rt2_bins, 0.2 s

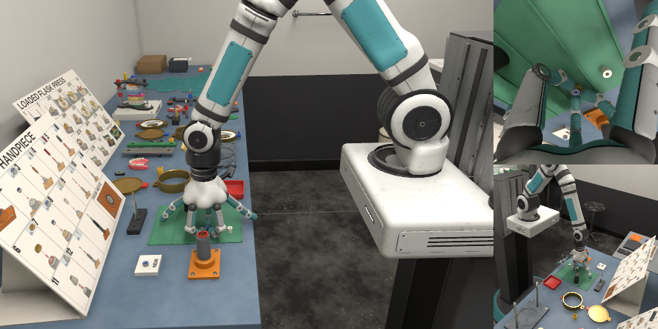R 483 -47 8, 1 0 -100, -1 100 0, 17, tips 0 -16 133, 112 -36 130, 10 13 132, -10 13 132, -111 -36 130. Base. Camera 392 720 558, -1 -90 -44, -100 1 -1

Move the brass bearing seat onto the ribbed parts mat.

0 128 128 126 128 128 128 252 128 128 128 128 128 128 128 128 128 128 128 128 128 128 128 128 128 128
